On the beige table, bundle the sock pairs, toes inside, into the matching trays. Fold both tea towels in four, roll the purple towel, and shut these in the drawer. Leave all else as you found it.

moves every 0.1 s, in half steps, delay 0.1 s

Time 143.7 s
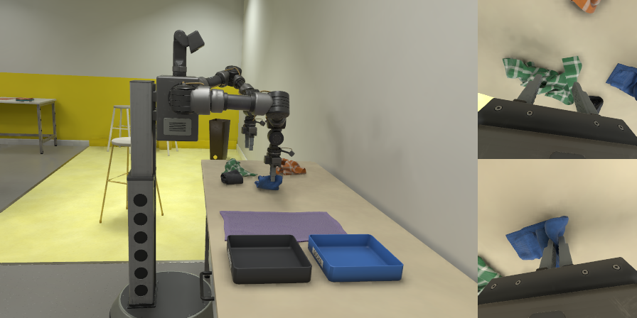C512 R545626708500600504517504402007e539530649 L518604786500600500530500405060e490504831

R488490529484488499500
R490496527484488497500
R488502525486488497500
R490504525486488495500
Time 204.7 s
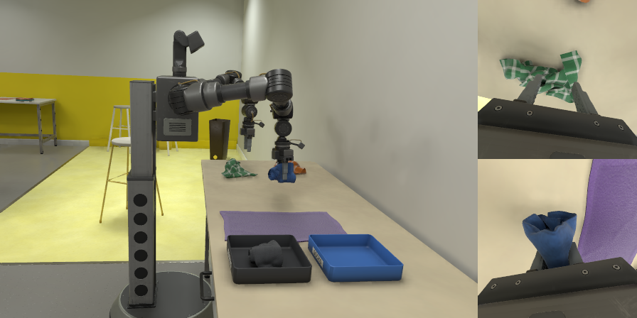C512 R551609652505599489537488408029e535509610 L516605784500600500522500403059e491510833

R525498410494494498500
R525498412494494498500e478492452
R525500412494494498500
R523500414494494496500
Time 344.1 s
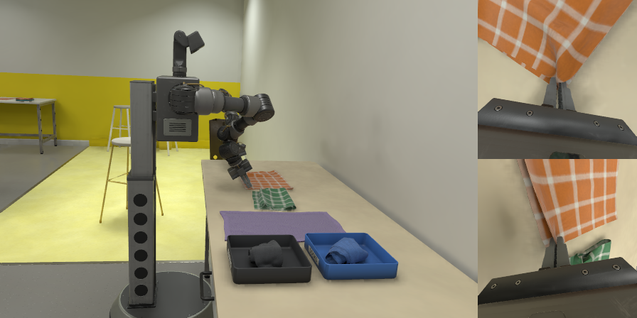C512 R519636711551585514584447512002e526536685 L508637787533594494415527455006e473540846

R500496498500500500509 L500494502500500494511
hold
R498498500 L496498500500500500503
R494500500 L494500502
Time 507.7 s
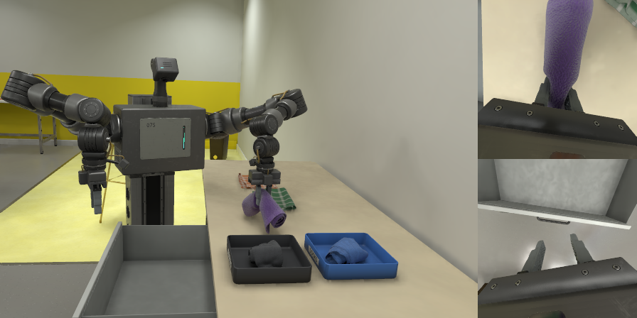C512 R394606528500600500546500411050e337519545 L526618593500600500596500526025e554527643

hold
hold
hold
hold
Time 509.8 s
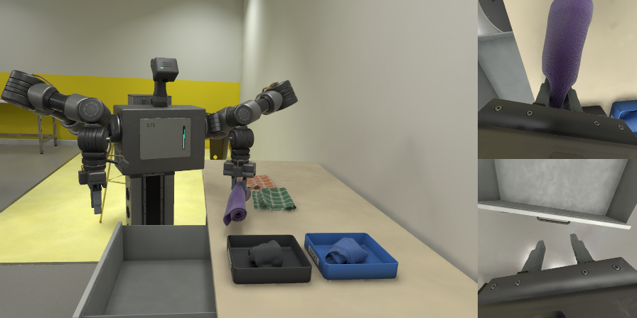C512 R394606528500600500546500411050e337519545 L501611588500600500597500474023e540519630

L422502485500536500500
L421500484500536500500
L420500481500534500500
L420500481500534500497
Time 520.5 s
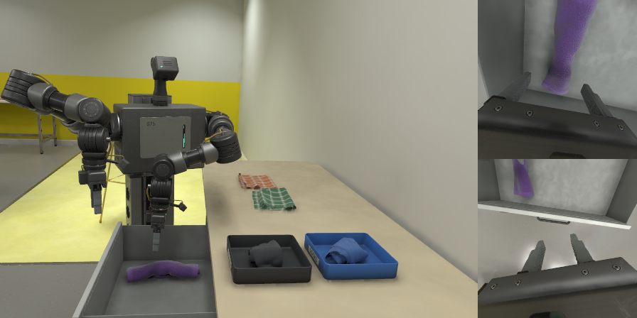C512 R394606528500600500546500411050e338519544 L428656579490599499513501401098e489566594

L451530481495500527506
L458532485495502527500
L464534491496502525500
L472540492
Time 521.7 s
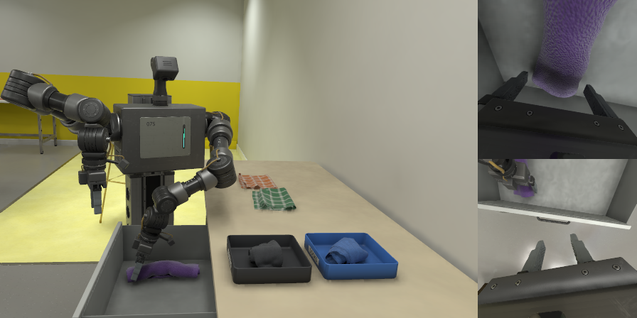C512 R394606528500600500546500411050e338519544 L411682574466594496512500401110e486590599

L500512500
hold
L499500502500500500497
L500498500
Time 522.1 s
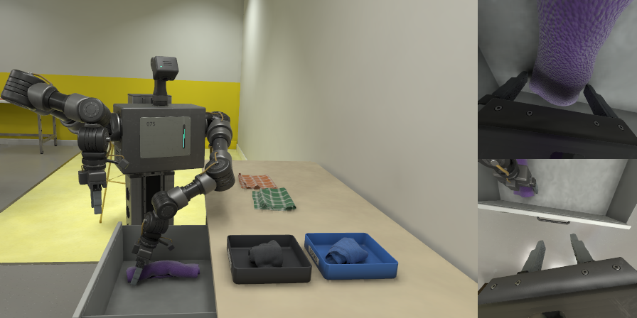C512 R394606528500600500546500411050e338519544 L411685574466594496512500401110e485592600

L500498500500500500497
hold
L500500500500500500497
hold
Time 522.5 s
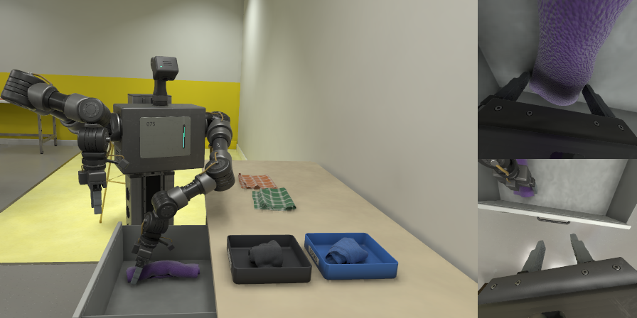C512 R394606528500600500546500411050e338519544 L411685574466594496512500401104e485592600

L500500500500500500497
hold
L500500500500500500497
hold
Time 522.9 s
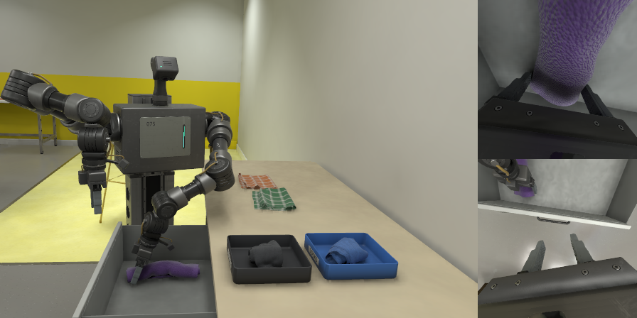C512 R394606528500600500546500411050e338519544 L411685574466594496512500401098e485592600

L500500500500500500497
hold
L500500500500500500497
hold
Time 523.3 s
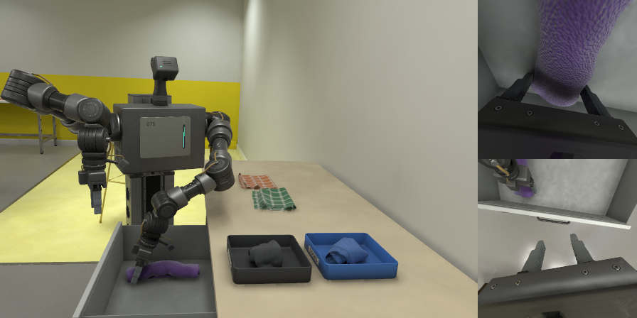C512 R394606528500600500546500411050e338519544 L411685573466594496512500401092e485592600

L500498500500500500497
hold
L500500500500500500497
hold
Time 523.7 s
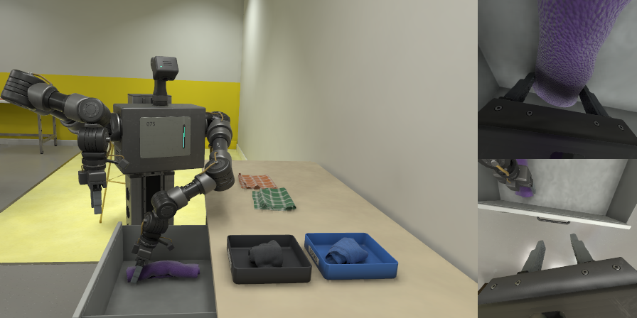C512 R394606528500600500546500411050e338519544 L411685573466594496512500401086e485592600

L500500500500500500497
hold
L500498500500500500497
L502500501
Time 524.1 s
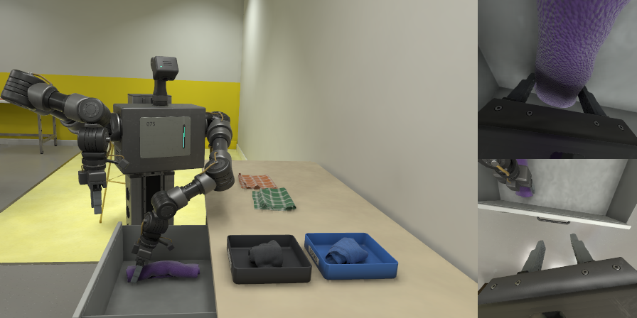C512 R394606528500600500546500411050e338519544 L411685573466594496512500401080e485592600

L502500501500500500497
hold
L500500500
L500500500500500500497
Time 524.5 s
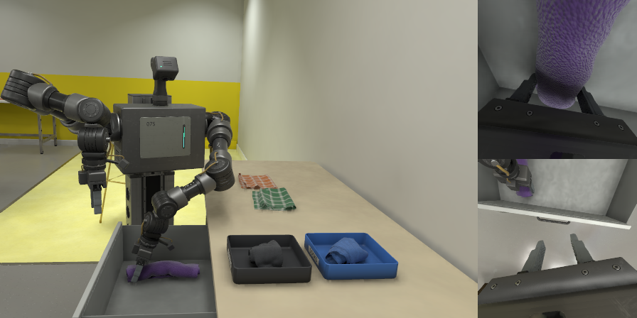C512 R394606528500600500546500411050e338519544 L411685573466594496512500401074e485592600

hold
L500500500500500500497
hold
L500500500500500500497
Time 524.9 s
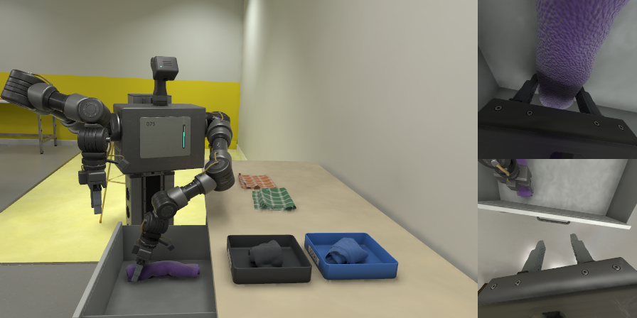C512 R394606528500600500546500411050e338519544 L411685573466594496512500401068e485592600

hold
L500500500500500500497
hold
hold
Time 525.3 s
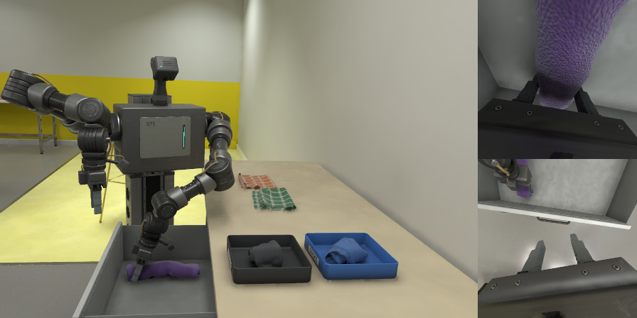C512 R394606528500600500546500411050e338519544 L411685573466594496512500401062e485592600

hold
L500498500500500500497
hold
L500500500500500500497
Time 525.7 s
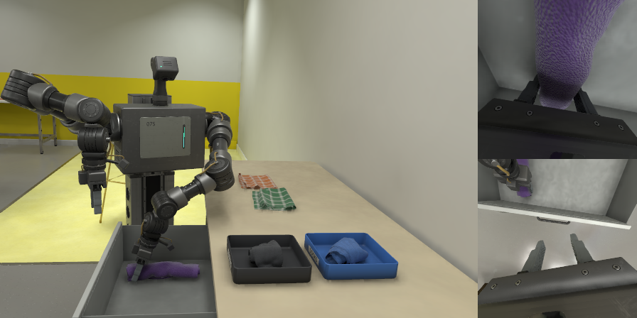C512 R394606528500600500546500411050e338519544 L411685573466594496512500401059e485592600

hold
L500500500500500500497
hold
L500500500500500500497
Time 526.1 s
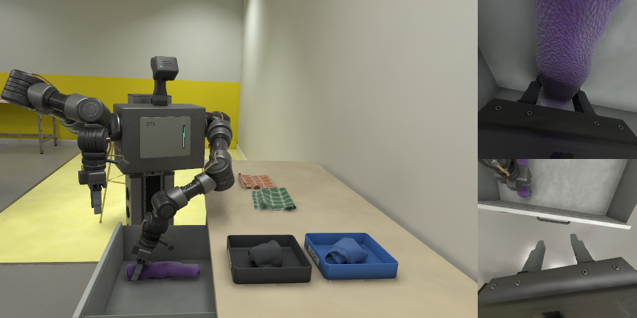C512 R394606528500600500546500411050e338519544 L411685573466594496512500401053e485592600

hold
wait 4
L500500500500500500517
hold
hold
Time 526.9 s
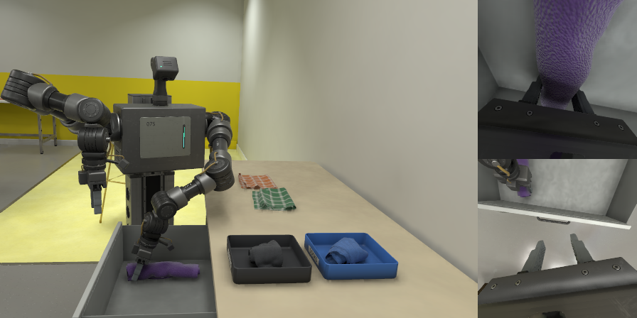C512 R394606528500600500546500411050e338519544 L411685573466594496512500401050e484592600

hold
hold
L502498501
hold
hold
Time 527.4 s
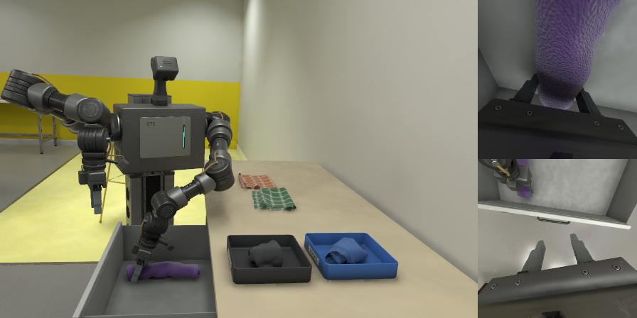C512 R394606528500600500546500411050e338519544 L411685573466594496512500401067e484592600

L500500500
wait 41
L500500500500500500515
L500498500
hold
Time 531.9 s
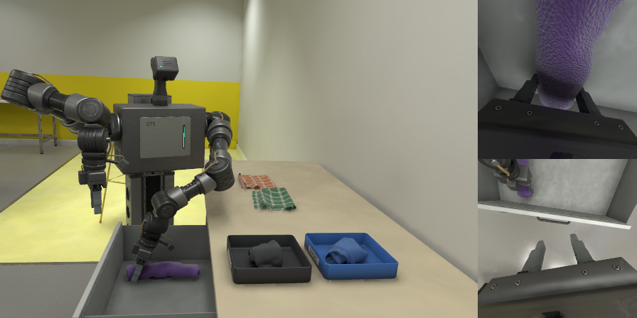C512 R394606528500600500546500411050e338519544 L411685573466594496512500401070e485592600

hold
L500500500500500500515
L500498500
L502490501500500500505
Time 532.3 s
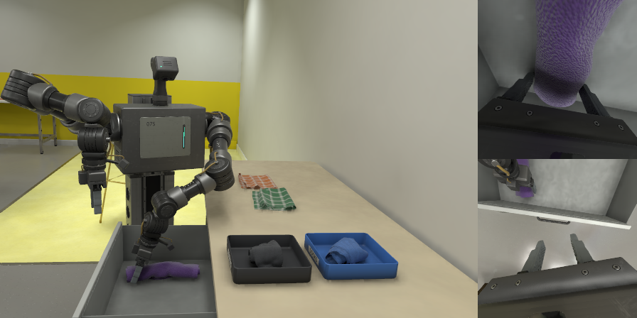C512 R394606528500600500546500411050e338519544 L411685573466594496512500401097e485592600

L504478500
L509464500
L512454502500500496500
L517444502500500491500
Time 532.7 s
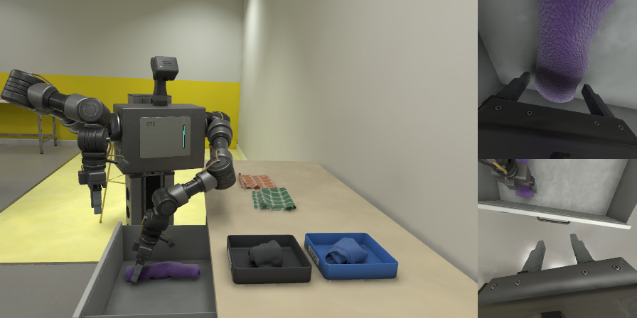C512 R394606528500600500546500411050e338519544 L412681573467594496512500401102e486590599

L521438502501500489500e508440484
L526428502501500489500e508438484
L529422504503500490500e512434486
L534412504503500490500
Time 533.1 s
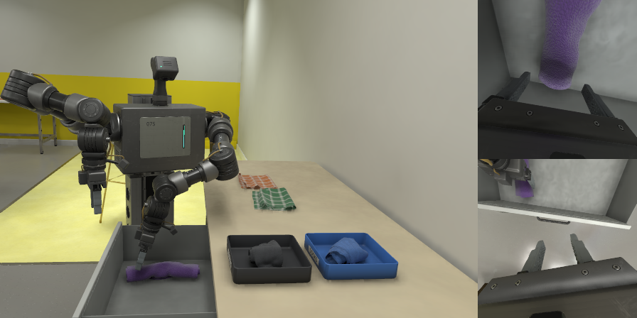C512 R394606528500600500546500411050e338519544 L416669574472596496512499401102e488580596

L539402502501500489500
L532418503502500492500
L517456502501500494500
hold
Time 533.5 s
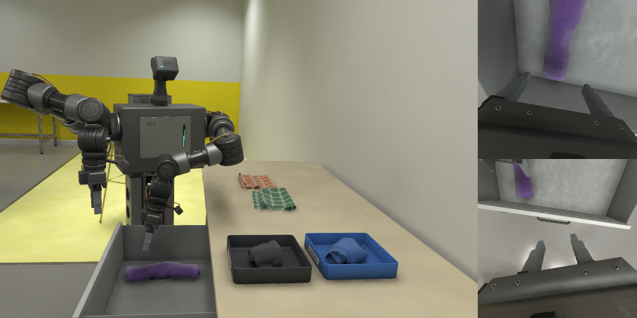C512 R394606528500600500546500411050e338519544 L423652574478598497512499401102e493566595

hold
hold
hold
hold
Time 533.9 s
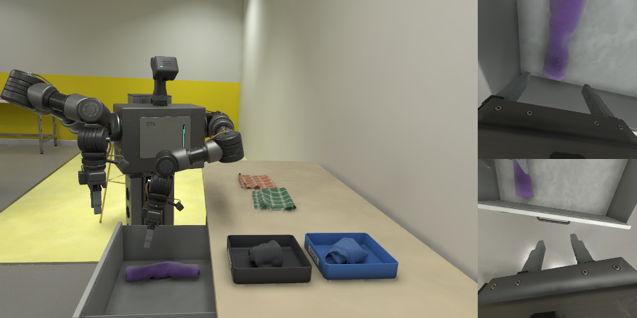C512 R394606528500600500546500411050e338519544 L423651574480598497512500401102e492565594

L504464497502498496492
L509430496503496490484
L513406493503494486500e477408497
L516410495502494483492e472394501
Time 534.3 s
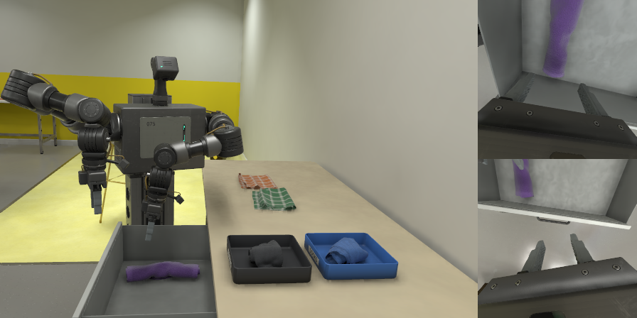C512 R394606528500600500546500411050e338519544 L424642574484599498514500401086e492560594

L519416494502494483500e470394507
L522424491504494484492e471400512
R503500499 L524440492504492484500e473422513
R504500500 L526452489503492486500e477436513
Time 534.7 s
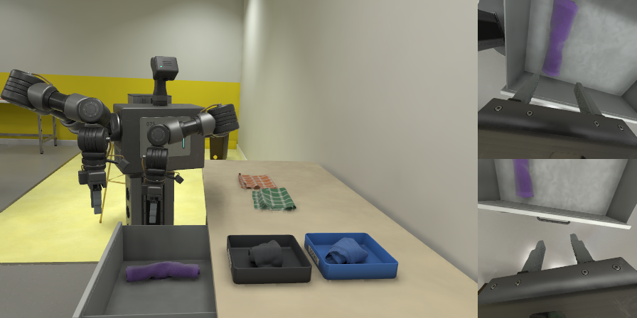C512 R394606528500600500546500411050e338519544 L428626572495600499518500402069e486540595

R511500501500498500500 L525466490502494492500e493460510
R515500501 L529476488500492496500
R521502502 L531482487500492500500
R526502502 L534482486500492500496
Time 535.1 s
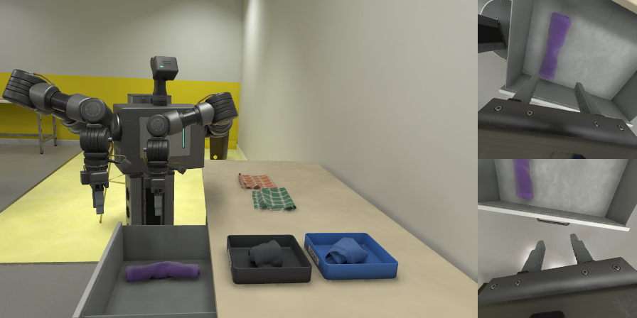C512 R396606528500600500547500412050e339519544 L433620570500600500524500403069e484531597

R530502502 L537482485500492500500
R535502502 L539482486500492500494
R539502502500498500500 L543484486500492500500e526478511
R546502503500498500503 L546486485500492500500e524470515
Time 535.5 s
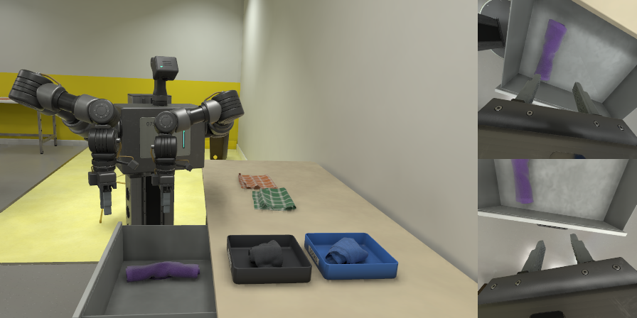C512 R402606529500600500547500412050e344518543 L440616567500600500529500404063e490529598

R550504503 L551486484500492500500e527474514
R553504502 L554486483500492500500e532484512
R557504503 L557488482500492500500
R562504503 L559490481500492500496
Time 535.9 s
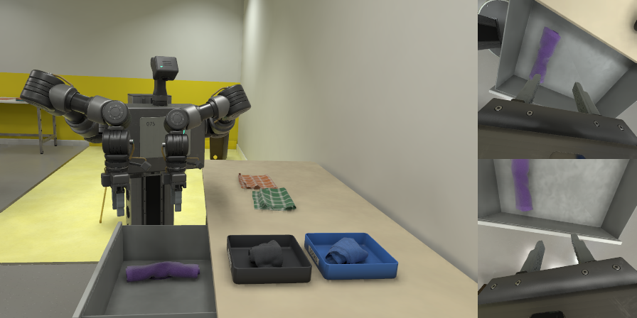C512 R412607529500600500548500412053e353518542 L450614564500600500534500406063e495524601

R565504504500498500500 L562490480500492500500
R570504504 L565490479500492500495
R574506505 L567492478500490500500
R577506504 L572492479500490500500
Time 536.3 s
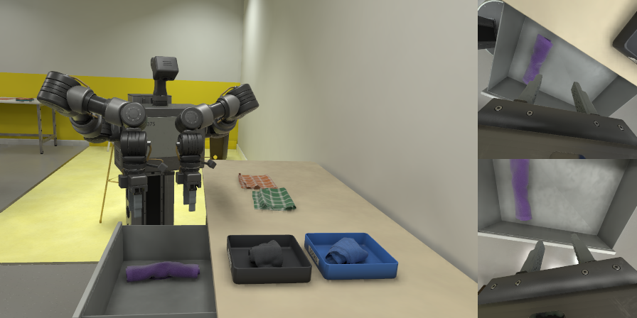C512 R425608530500600500549500413053e366519541 L463612560500600500539500408058e502523603

R581506504 L574494479500492500500
R583506505 L576494479499492497497
R587506506500498500500 L577496477499492497500
R590506504 L580496476500492500500
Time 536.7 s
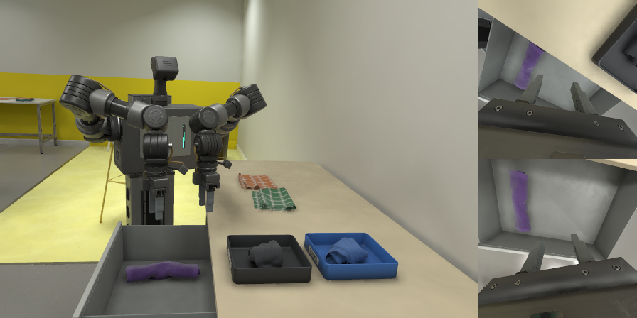C512 R441609531500600500549500413053e381521542 L477611556500600500545500410055e509523606

R595508504 L584498473500492500500
R590508504 L583498475500492500500e520502508
R561504504 L555500485e511498506
L523498494
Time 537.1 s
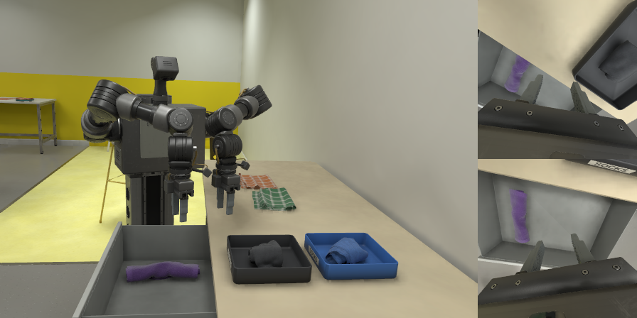C512 R459611532499600501549501413053e399524547 L493611551500600500549500413055e514524607

hold
R496498500
hold
hold
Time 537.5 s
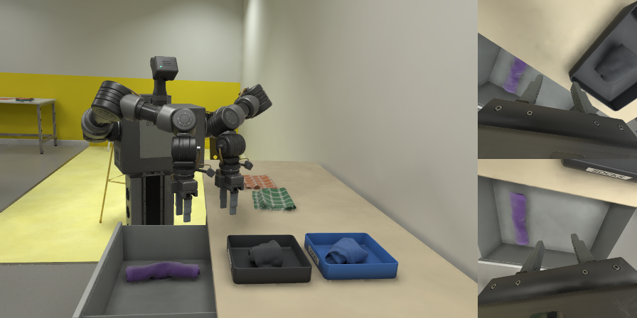C512 R460610532500600500549500413053e402524549 L494610551500600500549500413055e514524608

hold
hold
L499500502
L500502500
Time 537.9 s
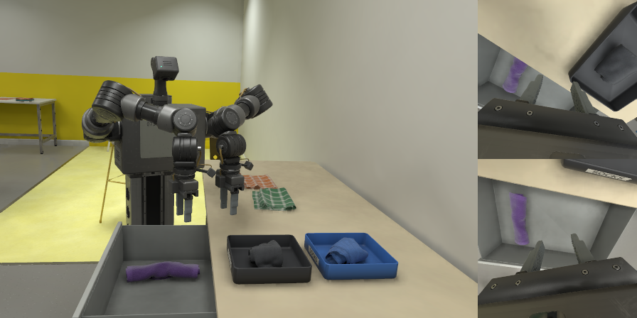C512 R460610532500600500549500413053e402524549 L494610551500600500549500413055e514524608

R500500500
hold
hold
B500500502
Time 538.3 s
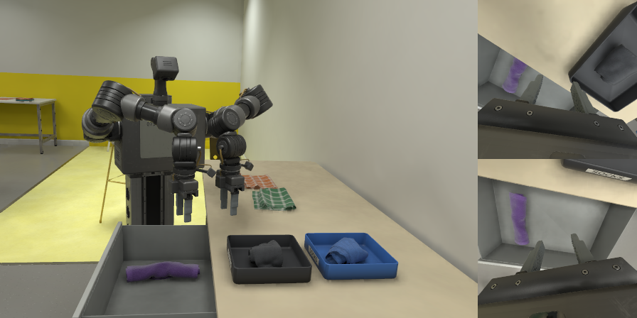C512 R460611532500600500549500413053e402524549 L494611551500600500549500413055e515524608

B500500508
B500500518
B500500529
R505500503 L505500503 B500500539
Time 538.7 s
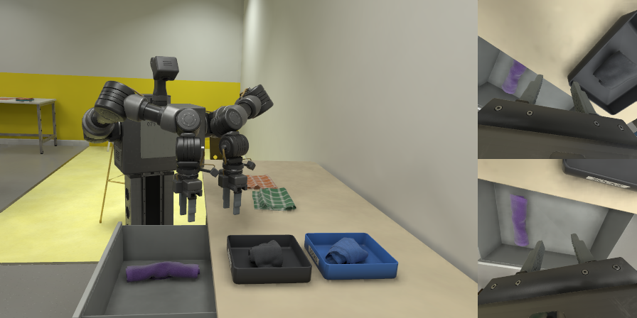C512 R464611533500600500552500415053e405524549 L498611554500600500552500415055e516524610

B500500547
R503500502500498500500 L502498504 B500500555
B500500562
B500500569
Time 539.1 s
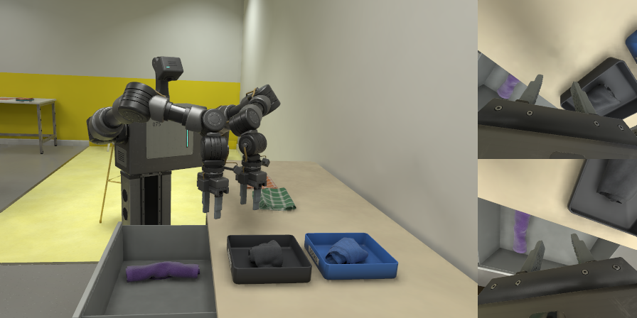C512 R484611542500600500564500423053e422524549 L515611568500600500564500423055e524524624

R500498503 L502500501 B500500574
B500500578
L500500503500498500500 B500500582
L500500503 B500500584
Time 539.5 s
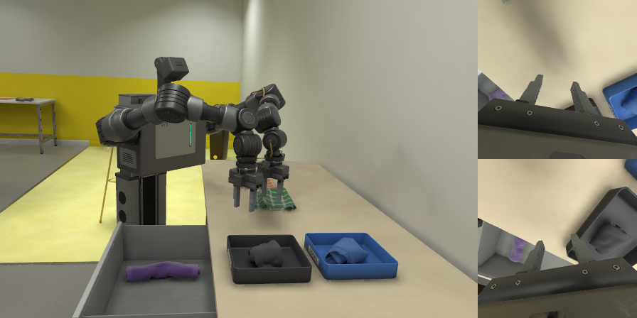C512 R511611561500600500579500439053e447524554 L535611592500600500579500439055e531524649

B500500586
B500500586
R501500502 B500500584
B500500581
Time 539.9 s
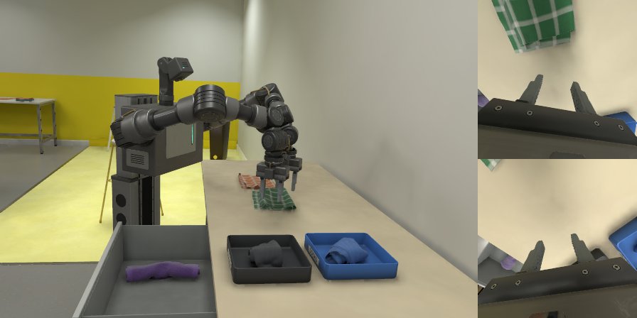C512 R535611589500600500592500460053e475524566 L551611625500600500592500461055e534524679

B500500577
B500500572
B500500567
R498498499 B499500560
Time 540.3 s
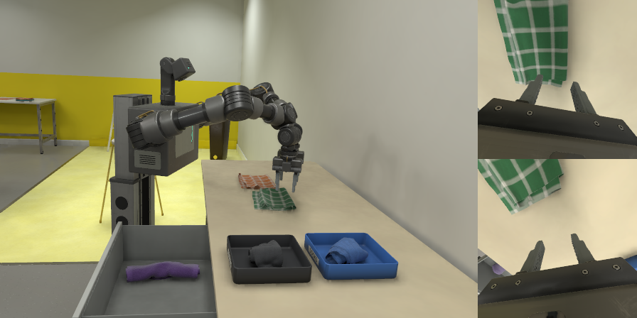C512 R550611618500600500598500481053e498524584 L558611657500600500598500482055e529524707

B499500553
L497498496 B500500544
R499500496 B501500535
B500500525
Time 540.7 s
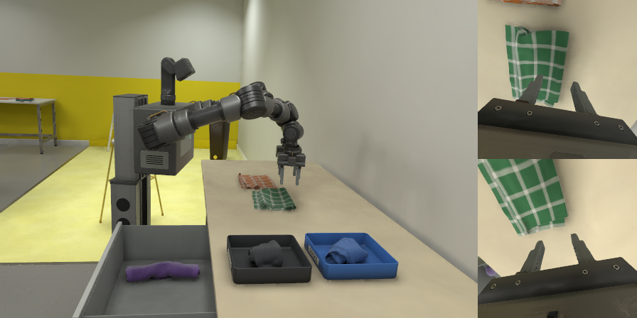C512 R556610639500600500600500496053e511524598 L559611679500600500600500496055e523524725

L502500498500502500500 B500500516
R498498496 L500500496
hold
hold
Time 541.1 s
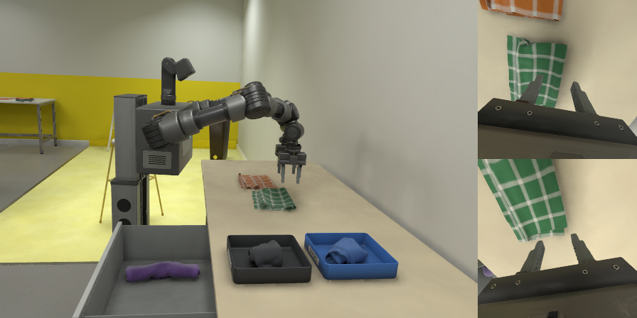C512 R558610645500600500600500500053e514524603 L559611684500600500600500499055e520524730

hold
hold
hold
R504532506500498502500 L498532506500498502497
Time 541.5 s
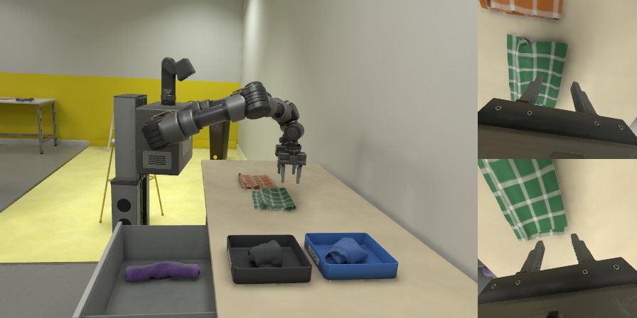C512 R558610644500600500600500500053e514524603 L559611684500600500600500499055e520524730

R509564512500496502500 L499562510500496502500
R513584513500494504500 L501582514500494504500
R515578515500494504500 L503576514500494504500
R511566511500494504500 L499566512500494504500
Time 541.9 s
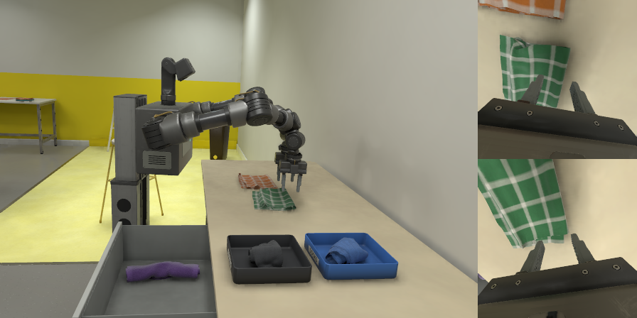C512 R560622646498600500600502503053e517531606 L559622685498600500600502502052e522530731

R505558510500494502497 L496556508500494502497
R502548506500494502500 L498548506498492502500
R502542504498496502500 L500542504498494504500
R502534502 L500534502
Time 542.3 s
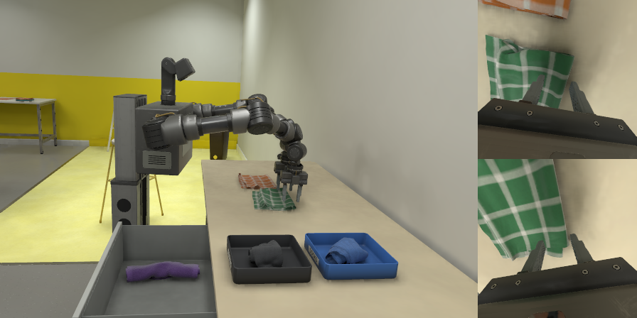C512 R561633648495600500600505507050e519540611 L558633687496600499600504506049e524539732

R500528502500498500500 L498528500
R500520500 L498520498
R500516498500500500494 L498516498500498498494
R496510500 L496510500
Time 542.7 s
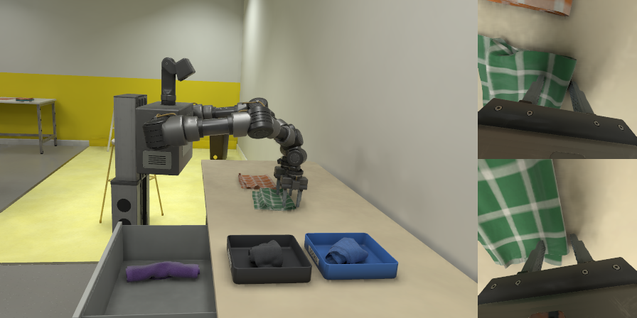C512 R561638648495600500600505508044e519544612 L558638687495600499600505507049e525543731

R494504500500500500494 L494504500500500500488
R492504500 L492504500
R492504498500500500492 L494504498502500500492
R492504498 L494504500
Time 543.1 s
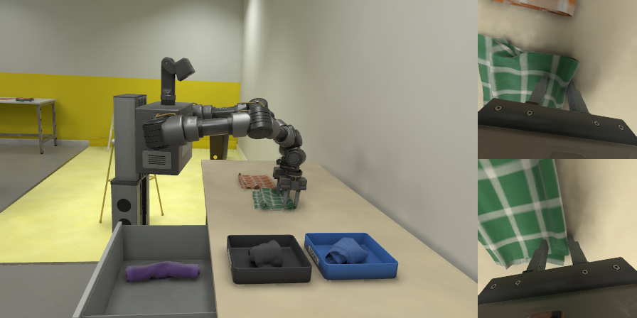C512 R560639648495600499600505508031e519544612 L557639687495600499600505507031e525544732

R494504498500500500495 L494504500500500500495
R492504498 L492504500e500496502
R492504498500500500493 L492504500500500500493e500496500
R492504498 L490504501e500498500
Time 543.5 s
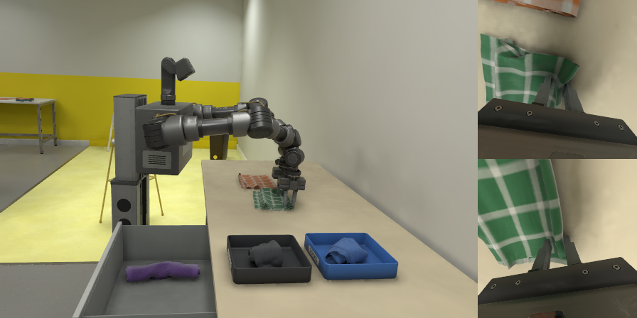C512 R558638648495600499600505508019e519544611 L556638687495600499600505508019e525544732

R492506496500500500494 L490504501500500500493e500502504
R492504496 L492504500e500502504
R492506496500500500493 L492506502500500500494e500500502
R490506497500500500493 L490506503502500500494
